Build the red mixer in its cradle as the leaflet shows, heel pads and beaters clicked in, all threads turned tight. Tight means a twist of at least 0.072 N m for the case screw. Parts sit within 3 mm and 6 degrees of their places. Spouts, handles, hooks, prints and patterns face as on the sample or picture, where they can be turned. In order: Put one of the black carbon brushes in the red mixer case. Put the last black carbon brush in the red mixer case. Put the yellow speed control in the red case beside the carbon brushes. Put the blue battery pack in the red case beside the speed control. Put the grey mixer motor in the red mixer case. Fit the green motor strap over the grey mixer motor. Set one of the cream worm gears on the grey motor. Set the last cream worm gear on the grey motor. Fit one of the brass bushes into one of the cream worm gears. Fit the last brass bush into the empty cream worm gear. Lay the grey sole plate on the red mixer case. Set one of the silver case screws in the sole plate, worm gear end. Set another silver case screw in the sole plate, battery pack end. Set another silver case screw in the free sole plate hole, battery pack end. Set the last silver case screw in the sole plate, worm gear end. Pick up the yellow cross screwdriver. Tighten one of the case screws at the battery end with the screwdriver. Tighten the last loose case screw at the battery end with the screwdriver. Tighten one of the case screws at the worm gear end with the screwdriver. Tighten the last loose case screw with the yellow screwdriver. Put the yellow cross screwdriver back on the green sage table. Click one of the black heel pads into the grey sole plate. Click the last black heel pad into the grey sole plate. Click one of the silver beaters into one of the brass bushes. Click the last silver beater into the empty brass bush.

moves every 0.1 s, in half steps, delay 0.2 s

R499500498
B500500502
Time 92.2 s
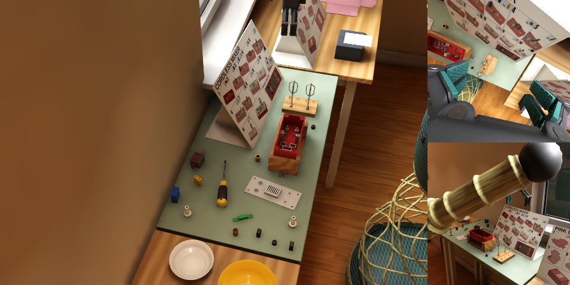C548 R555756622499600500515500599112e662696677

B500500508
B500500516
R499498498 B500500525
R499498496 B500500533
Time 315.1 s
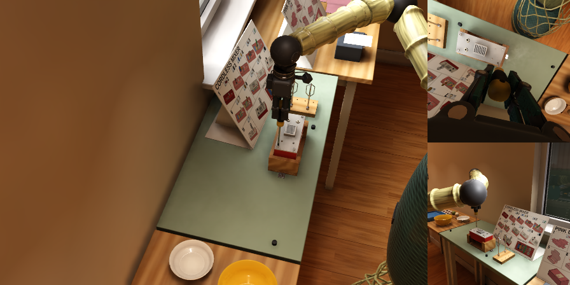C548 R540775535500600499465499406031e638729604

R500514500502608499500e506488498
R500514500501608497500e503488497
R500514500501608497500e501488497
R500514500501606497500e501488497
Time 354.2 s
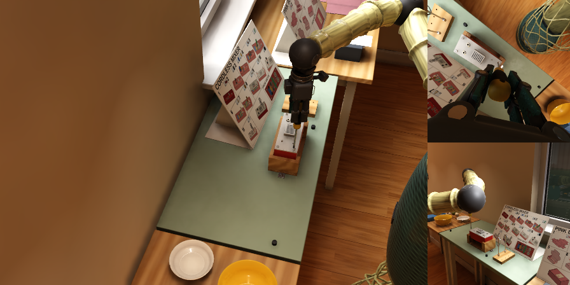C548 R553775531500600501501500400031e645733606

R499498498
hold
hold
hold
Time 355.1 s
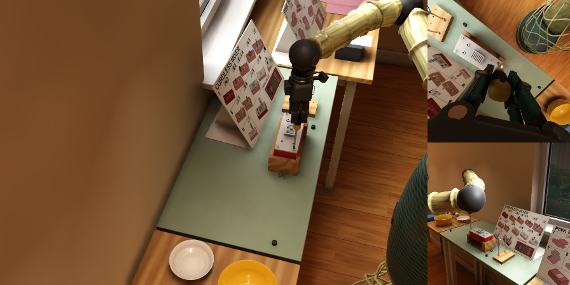C548 R553775531500600501498501400031e645732606

R499502498500604500500e503490497
R499502498500604500500
R499502498500604500500e506490498
R499502498500604500500
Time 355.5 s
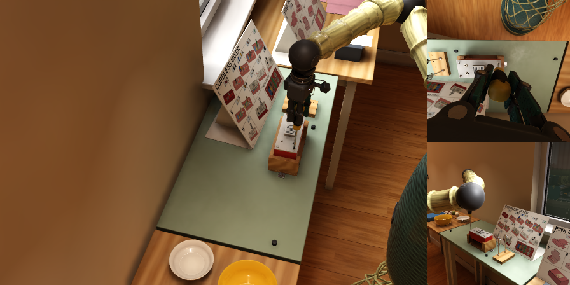C548 R553776531500600500436500423031e646730605

R499502498500604500500e506488498
R499502498500604500500
R500502500500604500500e504494499
R500502500500606500500
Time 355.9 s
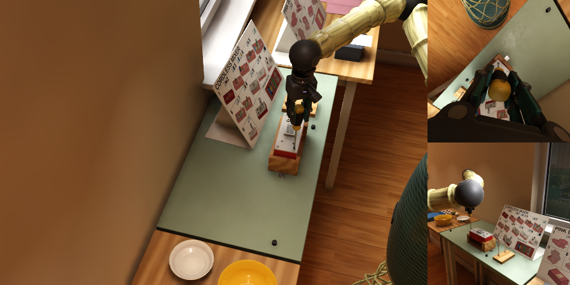C548 R553776531500600500401500490031e647727605

R500502500500582500500
R499502498500540500500
hold
hold
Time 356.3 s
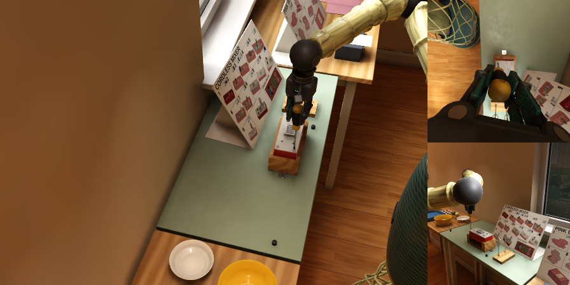C548 R553776531499600500418499558031e648725604

hold
R500504500498542501500e502502499
R500506500500586500500
R500506500500602500500e504492499
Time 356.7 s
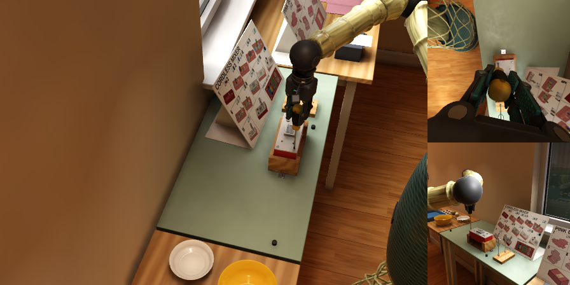C548 R553776531499600501421499562031e648724604

R500506500500604500500
R500506500499604498500e504490499
R502506499500604500500
R502506499500604500500e503488495
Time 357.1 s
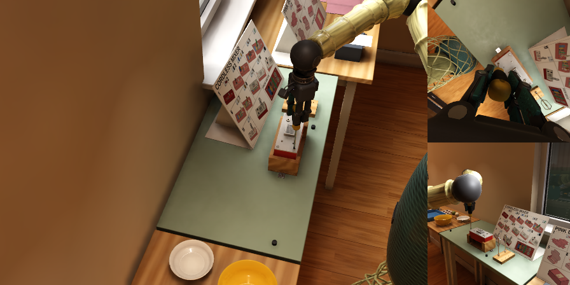C548 R553776531498600501479499598031e649722604

R502506499500604500500
R500506500497604499500e501488496
R499506498497606499500
R501506497500606500500e501488496
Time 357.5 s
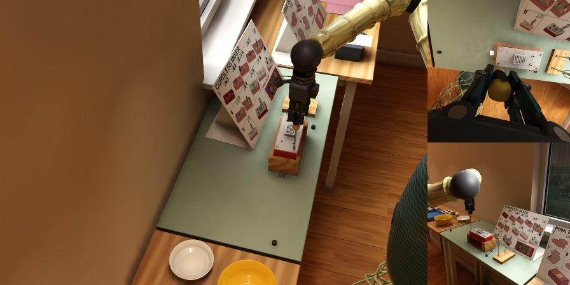C548 R554776531499600502561500579031e650718602

R501506497500604500500
R501506497498604501500e503490495
R499506498498592501500
R499506498498552501500
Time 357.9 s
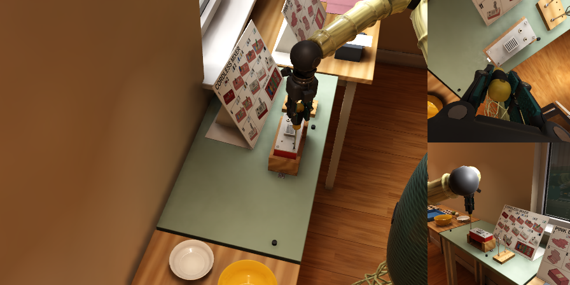C548 R554776531499600502597500522031e650715601

R499506498498516501500
R499506498498502501500
hold
R499504498498500501500
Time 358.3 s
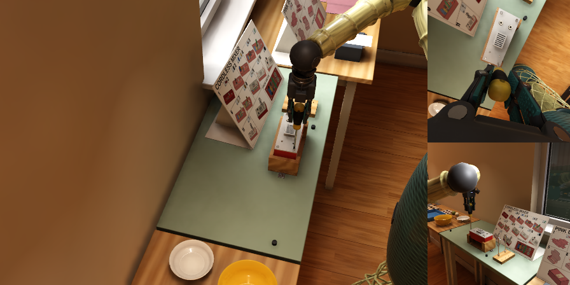C548 R554776531500600502598500480031e650712600

R500496500498502501500
R500490500498492501500
R500490500500452500500e499512504
R499494498500414500500e496518508
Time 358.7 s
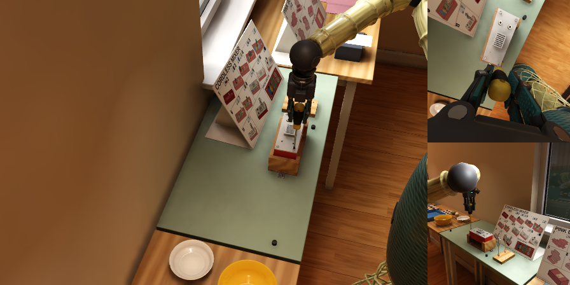C548 R554775531500600501598500479031e651712600

R499498498500400500500
R500500500500398500500e497518505
R500500500500398500500
R497498499500398500500e496518506
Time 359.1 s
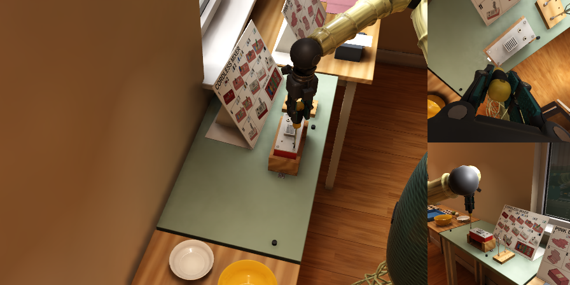C548 R554774531499600501592500539031e650715601

R497498499500396500500
R497500499500396500500e496518506
R499500498500398500500
R499500498500398500500e496518506
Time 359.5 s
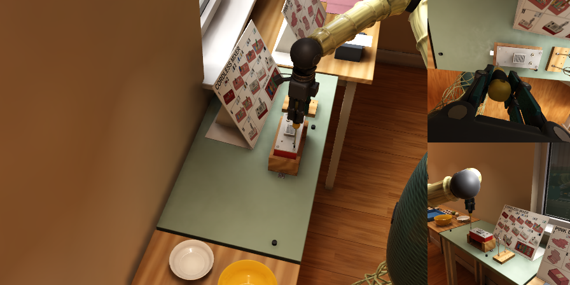C548 R553774531499600501539500592031e650718602

R499500498499396498500
R499500496499396498500e496516506
R499500496498398501500
R499498498498398501500e495520504
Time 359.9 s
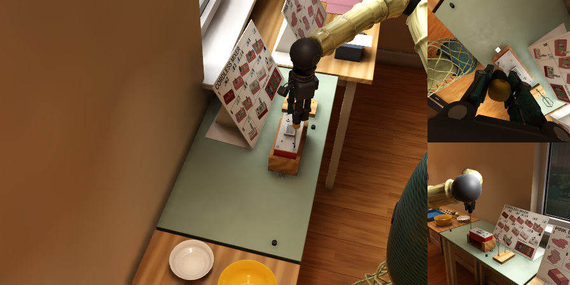C548 R553774531499600501465499593031e649722604

R499498498500396500500
R499500498500396500500
R499500496500398500500e495514504
R501498497498398501500
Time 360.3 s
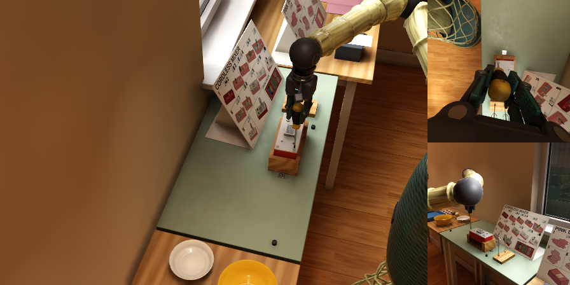C548 R553775531499600500410500543031e648726604

R502500499498396501500e497516503
R500498500500396500500
R499500498500398500500e492514503
R499498498500398500500
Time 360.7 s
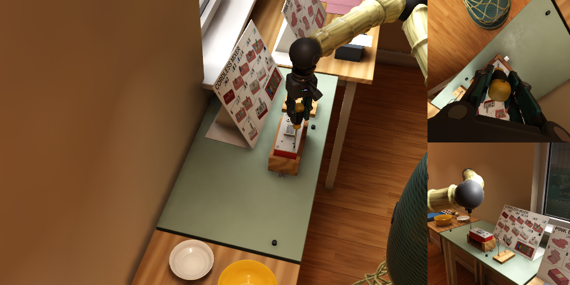C548 R553775531500600499405500468031e647728605

R502500499500398500500e497516503
R502500499498396501500
R499500498498400501500e497516503
R499506498500426500500
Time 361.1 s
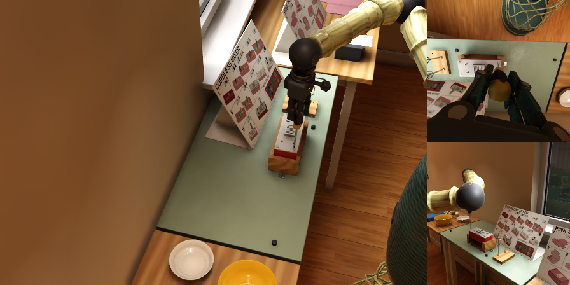C548 R554774531500600500454500411031e646731605

R499514498500460500500
R502512499500518500500
R499506498500574500500e504496501
R499506498500600500500
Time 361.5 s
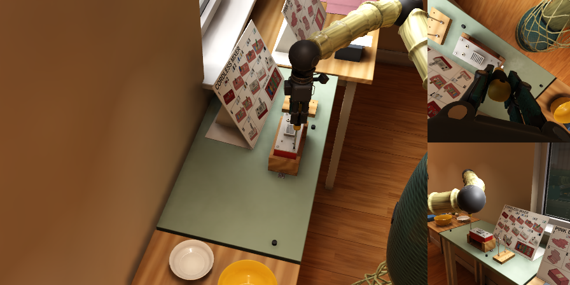C548 R554776531500600500489501401031e645733606

R497506499500606500500e504492499
R499506498500608500500
R499506498500608500500e506494500
R499506498500606500500
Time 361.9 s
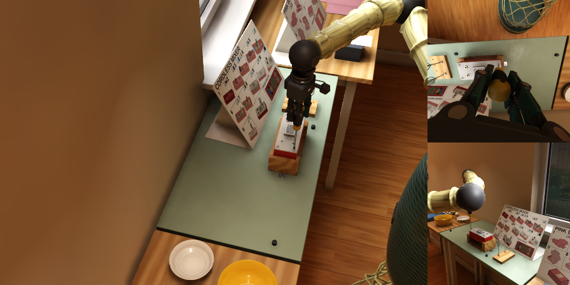C548 R553776531500600500431500428031e646731606

R498506501500606500500
R500506500500608500500e506490498
R500506500500608500500
R500506500500606500500e503490497
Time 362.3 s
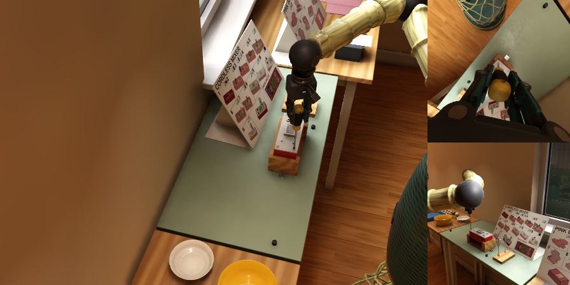C548 R553776531500600500400500497031e647728605

R500506500500606500500
R500506500500608500500e503490497
R500506500500608500500
R500506500500606500500e503490497
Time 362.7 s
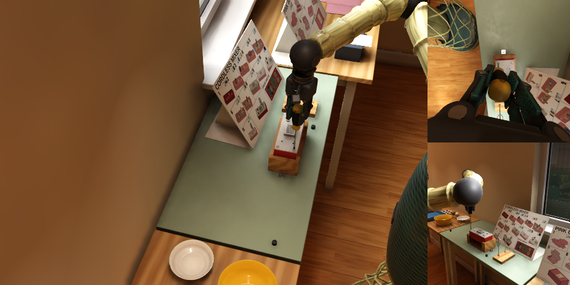C548 R553776531499600500427499568031e648726604

R500506500500606500500
R500506500500608500500e503488497
R500506500500608500500
R502506499500606500500e501490496
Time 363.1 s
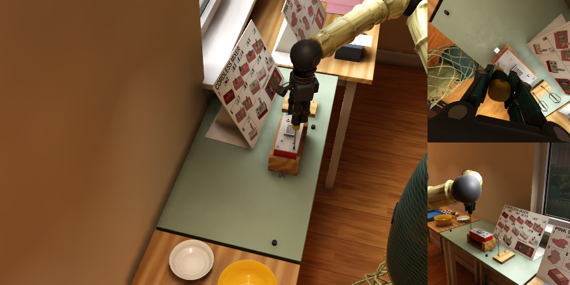C548 R553776531499600501505499600031e649722604

R502506499500606500500
R502506499500608500500e500486494
R501506497499608498500
R501506497499606498500e501486496
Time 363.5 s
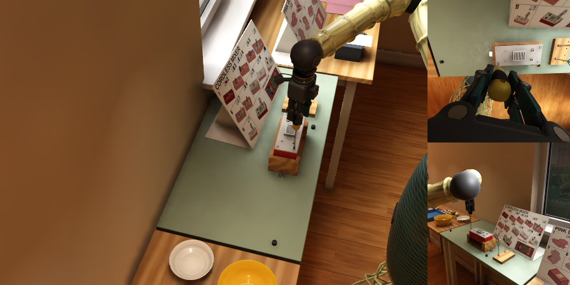C548 R554776531499600501567500574031e650720603

R501506497500606500500
R502506499500608500500e503486495
R500506500500580500500
R500506500499538498500
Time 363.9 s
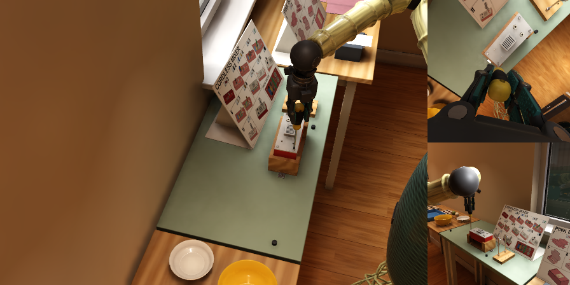C548 R554776531499600501600501506031e650716602

hold
hold
R501498497500506500500
R499492498500500500500
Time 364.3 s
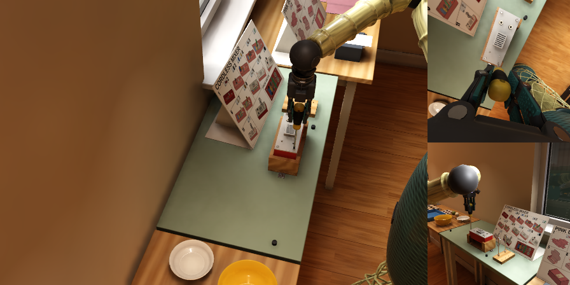C548 R554776531500600501598500480031e650714601

R500490500500462500500e498506501
R500494500500422500500e497516505
R500498500500402500500
R500500500500398500500e497518505
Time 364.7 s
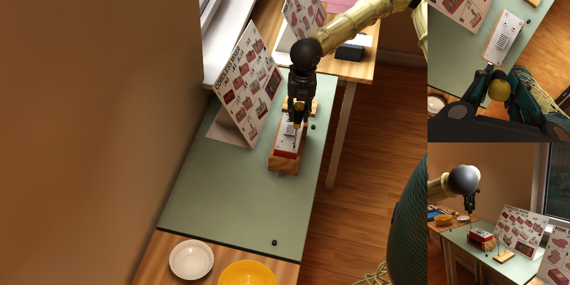C548 R554775531500600501600500507031e650715602

R499498498500398500500
R499500498500398500500e496520506
R497498499500396500500
R497500499499396498500e496518508
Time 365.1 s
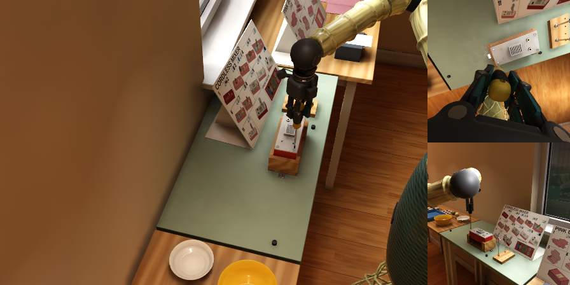C548 R554775531499600501567500574031e650719603

R499498498499398498500
R499500498498398501500e497520505
R499500498498396501500
R499500498500396500500
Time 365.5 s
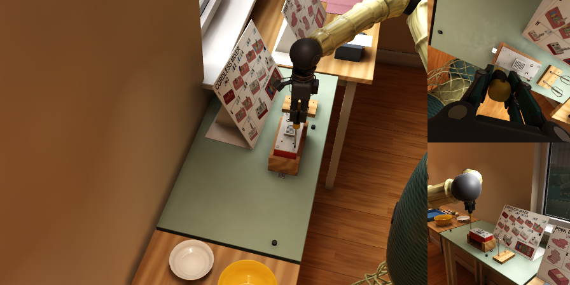C548 R553775531499600501507499600031e649721603

R499498498500398500500e495514504
R499500496500398500500
R499500498500396500500e495516504
R499500498498396501500
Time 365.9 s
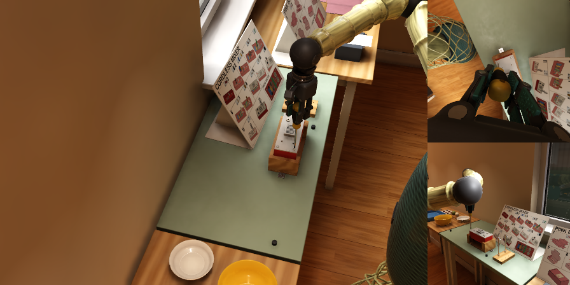C548 R553775531499600500436499576031e648724604

R499500498498398501500e497516503
R499498498500398500500
R499498498500396500500e492516503
R499500498500396500500
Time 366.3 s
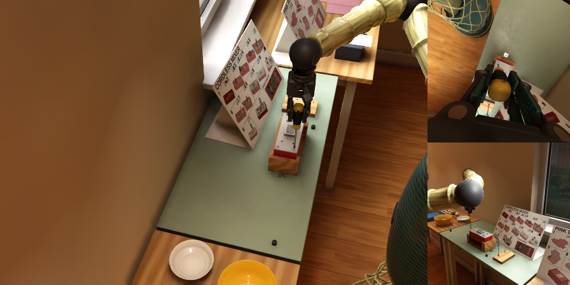C548 R553775531499600500401500510031e647728605

R500500500498398501500
R502498499498398501500e497516503
R501500497500396500500
R499500498500396500500
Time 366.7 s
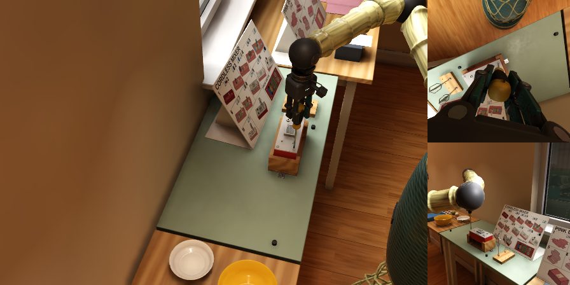C548 R553775531500600499421500438031e646730605

R499500498500398500500e494512502
R502504499500420500500
R502514499500452500500
R500512500500508500500
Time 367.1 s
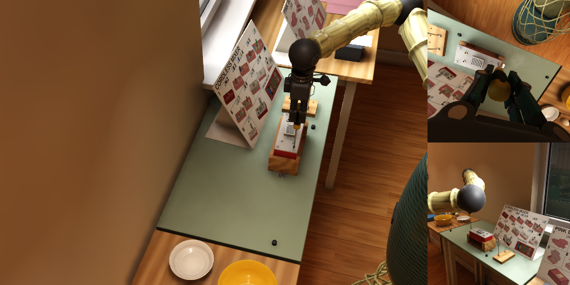C548 R553775531500600501485501401031e645733606

R499508498500564500500e502500499
R497508499500596500500e502498499
R498506501500604500500e504494499
R500508500500606500500
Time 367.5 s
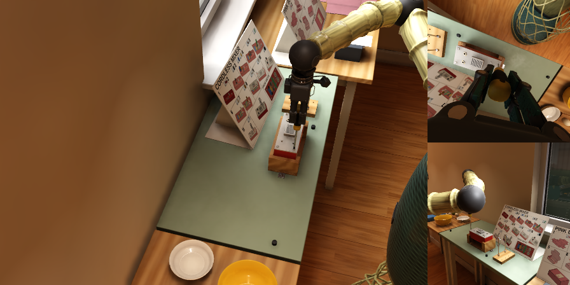C548 R554776531500600500467500406031e645734606

R499508498502608499500e506490500
R499508498502608499500e504490499
R498508501502606499500e504490499
R498508501500606500500e503490497
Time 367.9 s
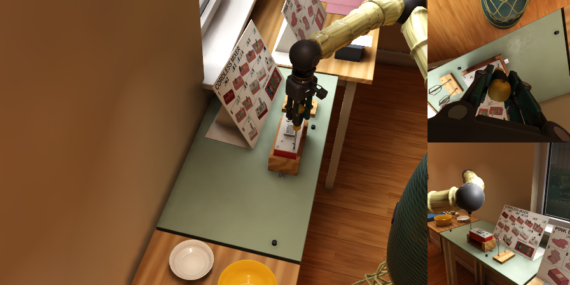C548 R553776531500600500406500465031e646731605

R500508500500606500500e506490498
R500508500502606499500e504490499
R500508500502608499500e503486497
R500508500500608500500e503490497
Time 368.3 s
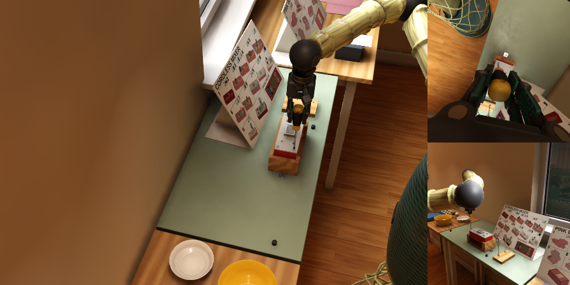C548 R553776531499600500405499531031e647729605

R500508500500606500500e503488497
R500508500499606498500e503488497
R500508500499606498500e503488497
R502508499500606500500e505486496
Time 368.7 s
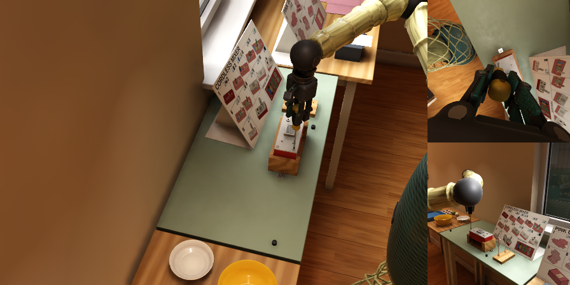C548 R553776531499600500455499589031e648726605

R502508499500608500500e503488497
R502508499499608498500e501488496
R500508500499606498500e501488496
R502508499499606498500e501486496
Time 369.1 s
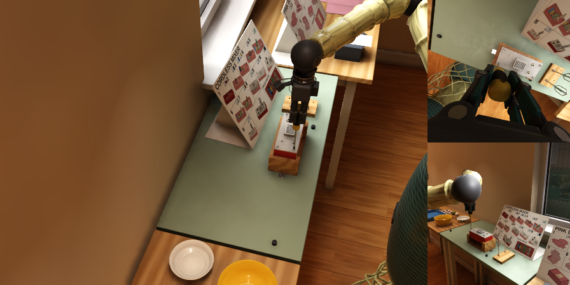C548 R554776531498600501531500595031e649723604

R502508499500606500500e501488496
R501508497500606500500e501486496
R499508498499606498500e500482494
R499508498499608498500e500484494
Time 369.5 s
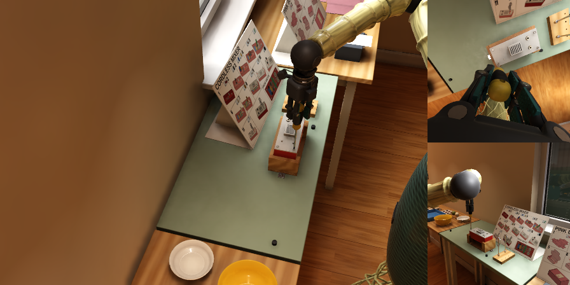C548 R554776531499600501593501538031e650719603

R501508497500588500500e503490497
R502508499500546500500
hold
hold
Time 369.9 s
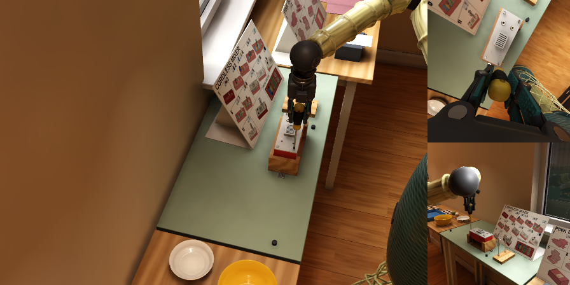C548 R554776531500600502598501482031e650716602

hold
R500498500500506500500
R500490500500500500500
R500490500500462500500
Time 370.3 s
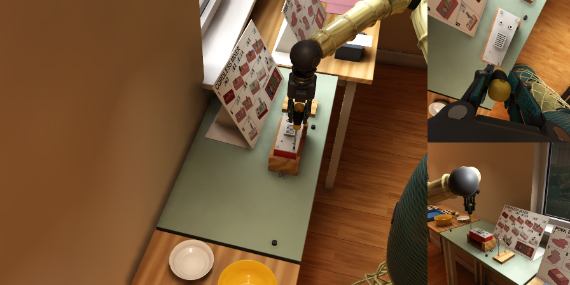C548 R554776531500600501598501480031e650716602

R499494498500422500500e495514504
R497498499500402500500
R498498501500398500500e496518506
R497498499500398500500
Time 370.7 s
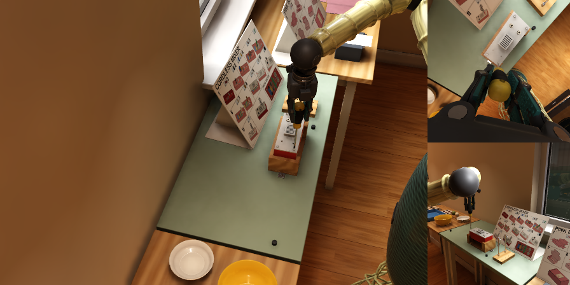C548 R554775531499600501597500526031e650717602

R499500498500396500500e496520506
R499500498500396500500
R499500498499398498500
R499498496500398500500e495516504
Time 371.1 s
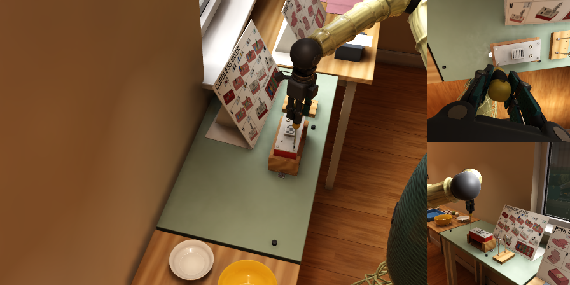C548 R553775531499600501560500580031e649720603

R499498496498396501500
R499500498500396500500e496520506
R499500498500398500500
R499502498500398500500
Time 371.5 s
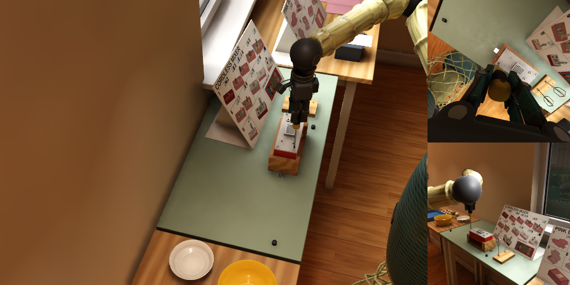C548 R553775531499600500487500599031e649723604

R499500496500396500500e495516504
R499498498500396500500
R499500498498398501500
R499498498498398501500e497514503
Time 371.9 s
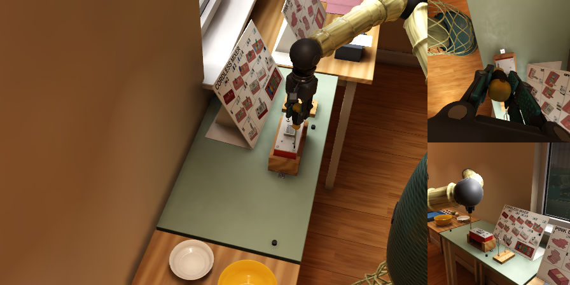C548 R553775531499600500422499562031e648726605

R501498497500396500500
R502500499500396500500e492516501
R499500498500398500500
R499500498500398500500e492516503
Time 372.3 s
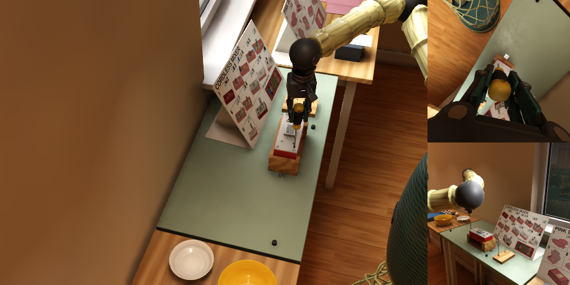C548 R553775531500600500400500491031e647729605

R502498499500396500500
R502500499498396501500
R502498499498398501500e499514503
R500498500500398500500
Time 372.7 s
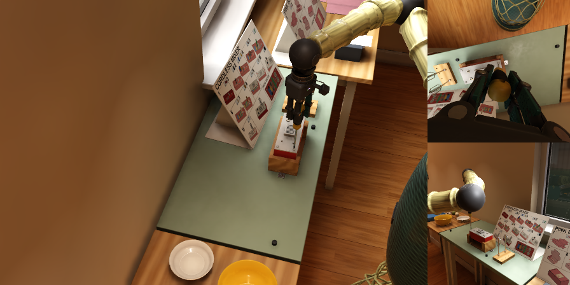C548 R553775531500600500435500424031e646732606

R500506500500420500500
R499514498500452500500e499512503
R501512497500506500500e498510501
R499508498500564500500
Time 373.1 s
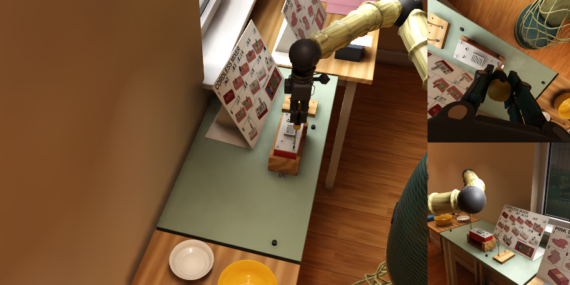C548 R554776531500600500494500400031e645734606

R497508499500598500500e504492499
R497506499500606500500e501492497
R499506498500606500500
R499506498500606500500e506488498
